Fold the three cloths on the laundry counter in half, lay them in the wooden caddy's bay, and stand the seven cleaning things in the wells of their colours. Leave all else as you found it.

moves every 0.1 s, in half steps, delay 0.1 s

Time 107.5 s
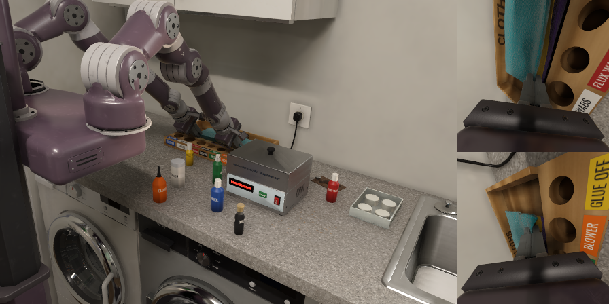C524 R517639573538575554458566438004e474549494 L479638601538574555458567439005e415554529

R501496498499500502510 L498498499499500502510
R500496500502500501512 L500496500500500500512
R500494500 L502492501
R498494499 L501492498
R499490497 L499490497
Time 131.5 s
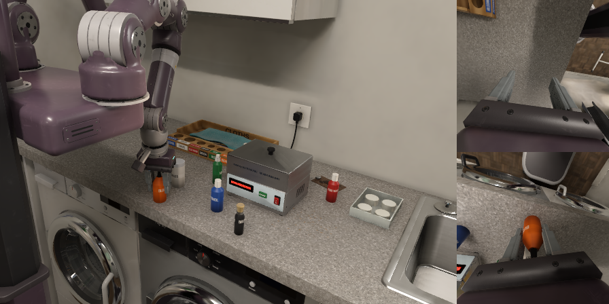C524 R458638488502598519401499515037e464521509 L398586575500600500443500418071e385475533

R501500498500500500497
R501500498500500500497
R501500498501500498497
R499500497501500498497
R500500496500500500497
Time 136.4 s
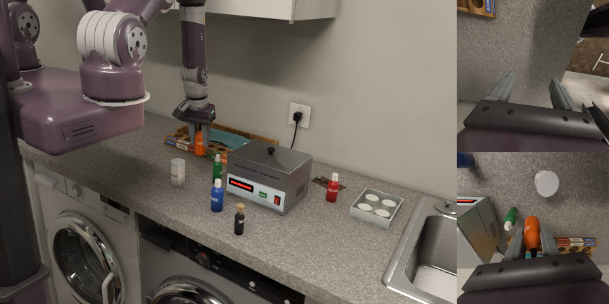C524 R487616527508598517407501538031e476493500 L399586575500600500443500418071e385475533

R535506543501504498500
R539508548501504498500
R542510552501506498500
R544510553
R542512552503504499500
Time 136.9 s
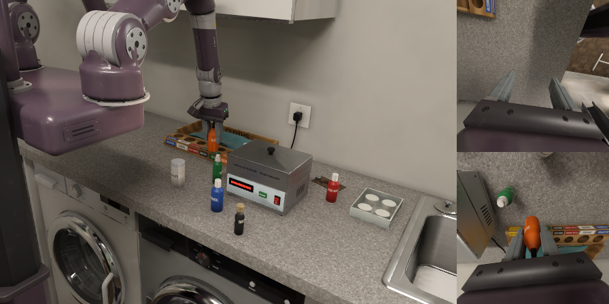C524 R497619540508598516409501542031e480501503 L399586575500600500443500418071e385475533

R542512552503504499500
R542514552
R545514554500504500500
R541516549
R532518537503502499500
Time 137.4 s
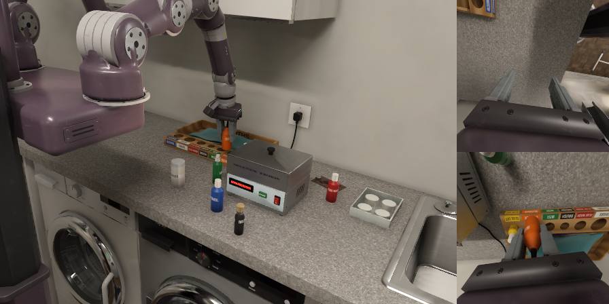C524 R509623554509598516410501545031e484515505 L399586575500600500443500418071e385474533

R519520523
R508520509
R502516501
R500512500
R500508500
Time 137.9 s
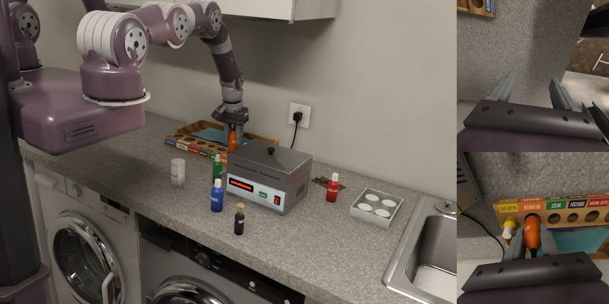C524 R513628559509598517411501545031e485522506 L399586575500600500443500418071e385474533

hold
hold
hold
hold
R498500496
R498502496
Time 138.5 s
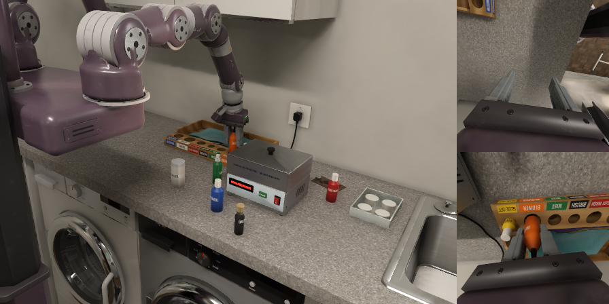C524 R513629559509598517411501545031e485523506 L399586575500600500443500418071e385474533

R499504497
R499504497
R499506497
R499506497
R501508498
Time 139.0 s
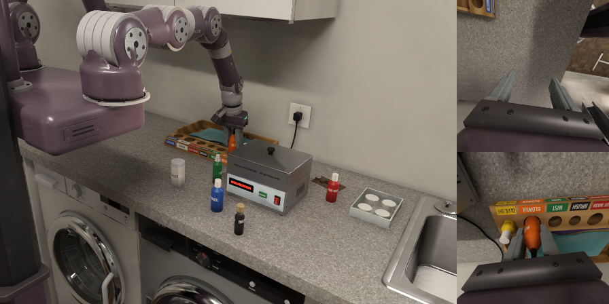C524 R513631559509598517411501545031e485525506 L399586575500600500443500418071e385474533

R501508498
R499508497
R499508497
R499506497
R499506497
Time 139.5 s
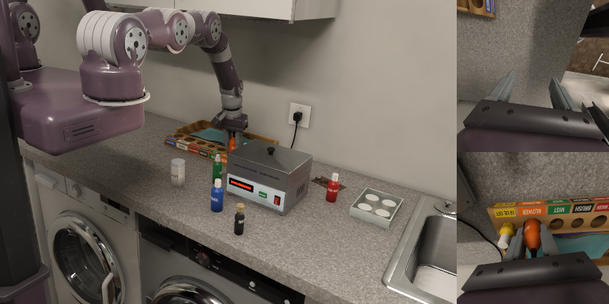C524 R513634559509598517411501545031e485528506 L399586575500600500443500418071e385474533

R499508497
R499508497
R499508497
R499508497
R499508497
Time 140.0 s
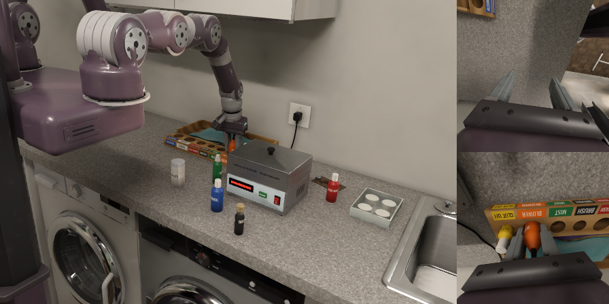C524 R513637559509598517411501545031e485530506 L399586575500600500443500418071e385474533

R499506497
R499504497
hold
hold
R499498497
hold
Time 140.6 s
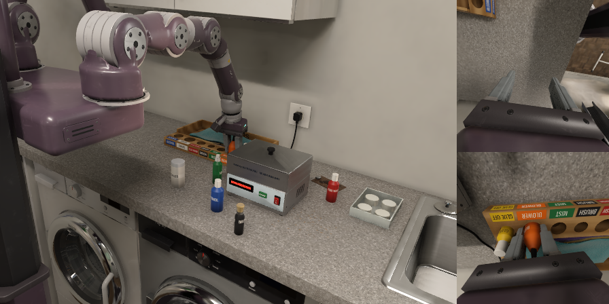C524 R513638559509598517411501545031e485531506 L399586575500600500443500418071e385475533

hold
hold
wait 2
R499498497500502500513
hold
hold
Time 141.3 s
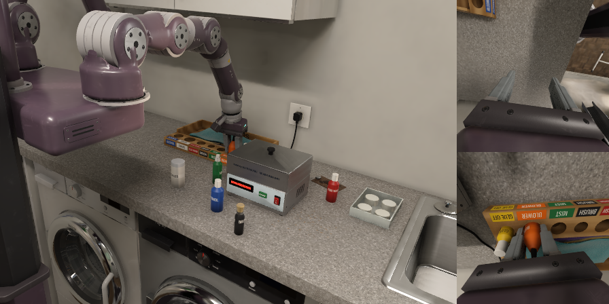C524 R513638559509598517411501546044e485531506 L399586575500600500443500418071e385474533

hold
R500496496
R500490496
R499482497
R498472496
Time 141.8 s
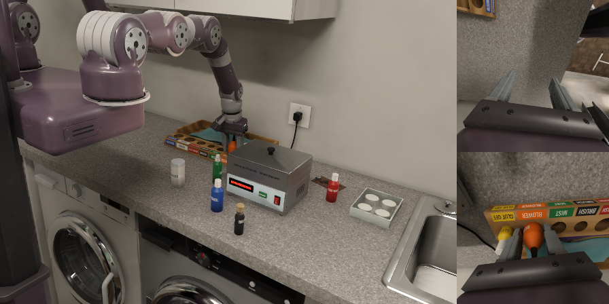C524 R513636559509598517411501546044e485529506 L399586575500600500443500418071e385474533

R499462495
R498456492
R495452488
R493448484
R488448477500500500503
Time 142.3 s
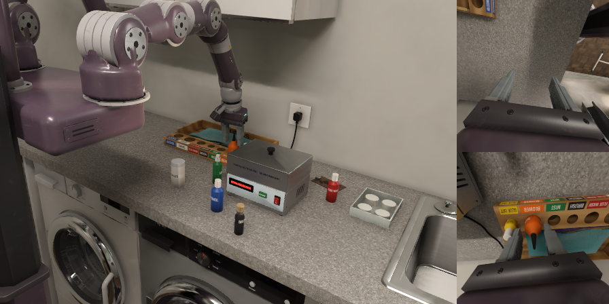C524 R512625557509598517411501546044e485517505 L399586575500600500443500418071e385474533

R480454466
R473462450
R465468436497498501500
R462476425
R463488424
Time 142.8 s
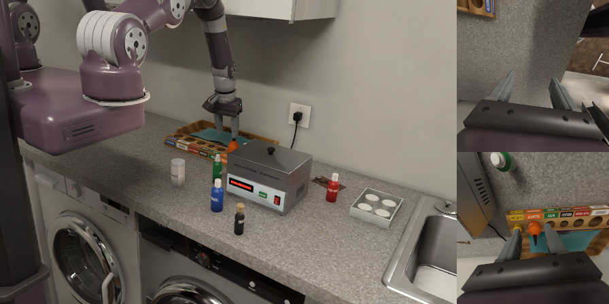C524 R503615542509598517411501545047e482500501 L399586575500600500443500418071e385475533

R466498423500502500500
R470502420
R471502421500502500500
R476500429500504500500
R482500432
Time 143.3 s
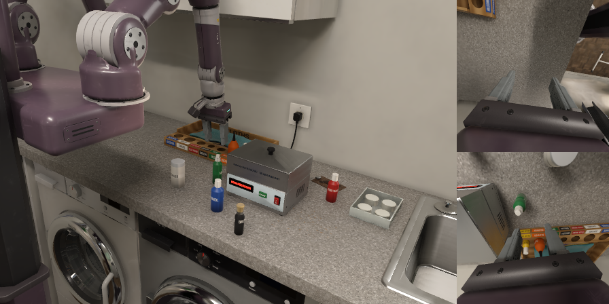C524 R496615523509598518412500547047e481492497 L399586575500600500443500418071e385475533

R485502429501506498500
R489504422501508498500
R496504419500512500500
R502504416500514500500
R510506414501518498500
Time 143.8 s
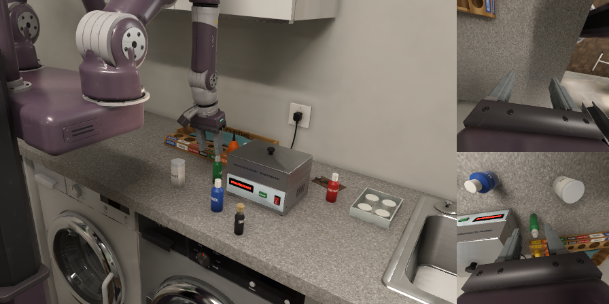C524 R494616503512598518417500555047e485491492 L399586575500600500443500418071e385475533

R516506412501522498500
R519506414499526497500
R523506416499528497500
R530506416501530498500
R537506415501534498500
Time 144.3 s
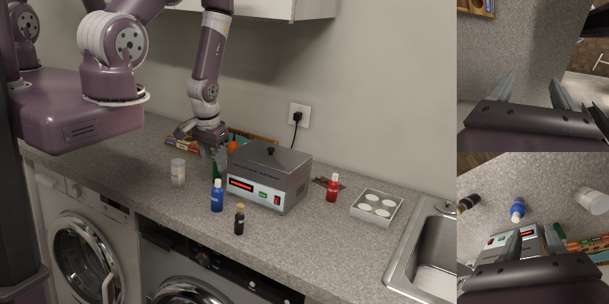C524 R500618482517597516432500574047e497493482 L399586575500600500443500418071e385475533

R542506416499536497500
R544508415499538497500
R543508421499538497500
R537508427499534497500
R528512435498530499500
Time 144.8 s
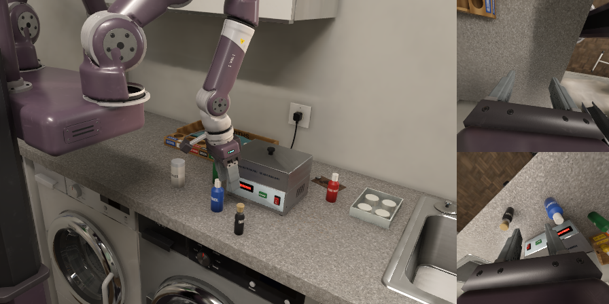C524 R509620464522597510456500590047e511496464 L399586575500600500443500418071e385475533

R518518444500526500500
R511524453500520500500
R506524462498516499500
R503520471498512499500
R501514482
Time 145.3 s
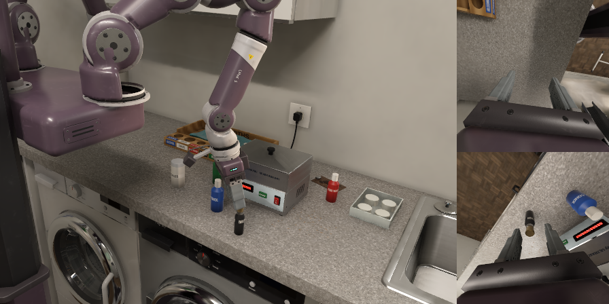C524 R513626452523597506473500596047e517503454 L399586575500600500443500418071e385475533

R499508490500504500500
hold
Re482498499
Re482496499 Le500498500
hold
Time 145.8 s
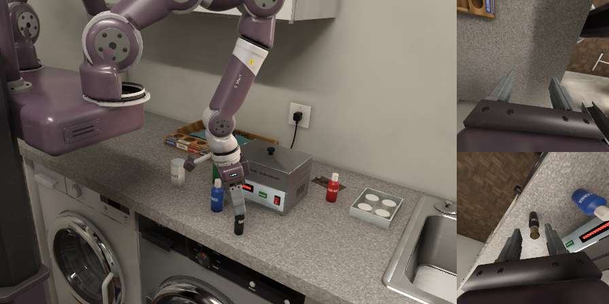C524 R513627452523597506474500597047e516504452 L399586575500600500443500418071e385475533

hold
R502512501
R505528503
R508538502500498500500
R508540502
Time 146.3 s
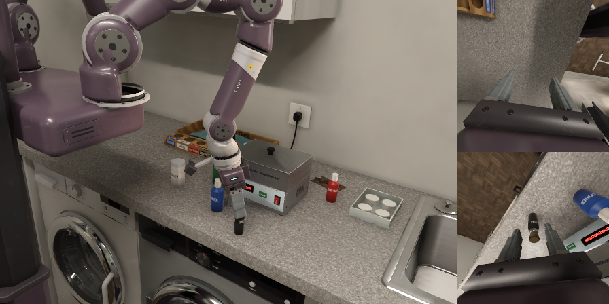C524 R514632452523597506474500597047e517509453 L399586575500600500443500418071e385475533

R507538504
R505532503
R502518501
hold
hold
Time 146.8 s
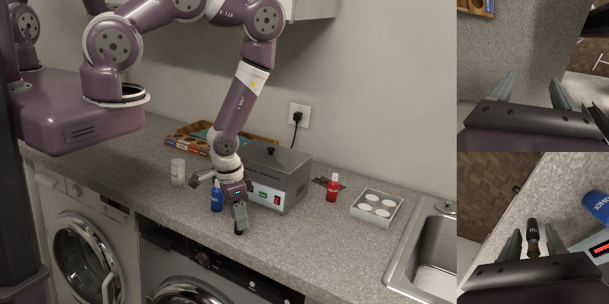C524 R515639453523597506474500596047e518516454 L399586575500600500443500418071e385475533

R498498499502500501497
hold
R498498499500500500497
hold
R498498499500500500497
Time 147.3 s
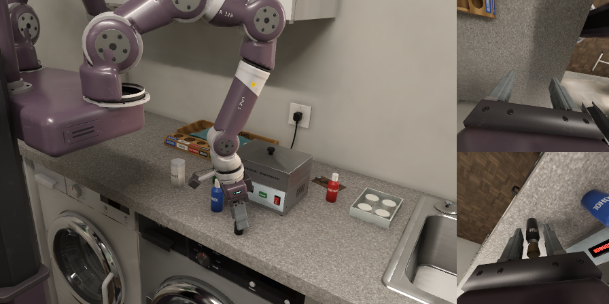C524 R515639453523597506474500596041e518516454 L399586575500600500443500418071e385475533

hold
R499498497501500498497
hold
R498498499500500500497
hold
